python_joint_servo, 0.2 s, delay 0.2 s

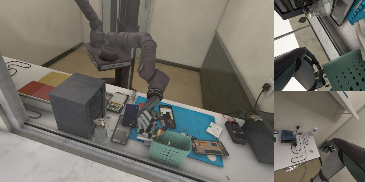R joints -23 30 30 52 126 -86 -143, 562 57 1160, 0 0 -100, 100 0 0, 114, tips 15 -24 137, 21 109 141, 4 109 141, -13 110 136, -28 111 118. L joints -69 -51 -101 57 -34 16 -112, 246 1062 898, 7 94 -32, -99 9 7, 0, tips 17 -32 122, 18 -47 123, 7 -37 65, -9 -36 58, -23 -36 52. Torso joints 350. Camera 524 1289 1347, -46 -65 -60, -86 49 12
right.servo_j([-0.395, 0.529, 0.532, 0.904, 2.201, -1.505, -2.491])
right.gripper.move(0.114)
right.move_thumb(0.015, -0.024, 0.137)
right.move_index(0.021, 0.109, 0.141)
right.move_middle(0.004, 0.109, 0.141)
right.move_ring(-0.013, 0.110, 0.136)
right.move_little(-0.028, 0.111, 0.118)
left.servo_j([-1.208, -0.892, -1.771, 0.987, -0.600, 0.272, -1.956])
left.gripper.move(0.000)
left.move_thumb(0.017, -0.032, 0.122)
left.move_index(0.018, -0.047, 0.123)
left.move_middle(0.007, -0.037, 0.065)
left.move_ring(-0.009, -0.036, 0.058)
left.move_little(-0.023, -0.036, 0.052)
torso.move(0.350)

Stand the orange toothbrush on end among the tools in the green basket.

left.gripper.move(0.012)
left.move_thumb(0.016, -0.021, 0.122)
left.move_index(0.016, -0.060, 0.123)
left.move_middle(0.007, -0.035, 0.074)
left.move_ring(-0.009, -0.034, 0.064)
left.move_little(-0.022, -0.032, 0.059)
